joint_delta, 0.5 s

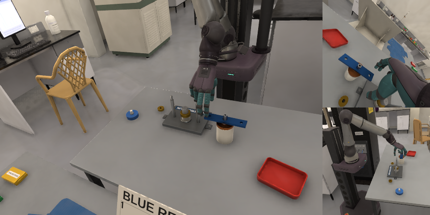R joints 38 25 68 115 115 -32 -119, 505 148 129, 0 0 -100, 98 17 0, 74, tips 15 2 125, 24 91 126, 6 91 126, -10 40 65, -21 39 58. Torso joints 636. Base. Camera 1027 426 578, -58 -56 -60, -60 79 -15

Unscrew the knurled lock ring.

R724520562555545583321500t500500500i500500500m500500500r500500501l500500501 B500500500
